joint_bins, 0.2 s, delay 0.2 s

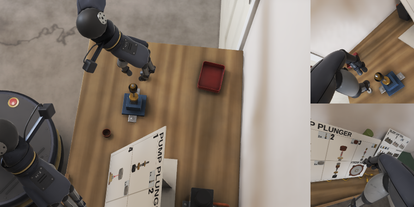R joints 97 14 -74 81 -120 93 -118, 622 -8 311, 0 0 -100, 100 0 0, 96, tips 15 -12 123, 21 106 124, 4 106 125, -13 107 122, -28 104 102. L joints 90 75 -90 121 54 -82 77, 504 364 168, 0 1 -100, -88 -47 0, 19, tips 15 -31 123, 24 -65 125, 6 -66 125, -10 -40 65, -21 -39 59. Torso joints 719. Base. Camera 927 -73 1360, -25 31 -92, 77 64 1

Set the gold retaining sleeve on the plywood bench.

128 128 128 128 128 128 128 255 128 128 128 128 128 128 128 128 128 128 128 128 128 128 128 127 126 128 128 127 127 130 61 128 128 128 128 128 128 128 128 128 128 128 128 128 128 128 128 128 128 128
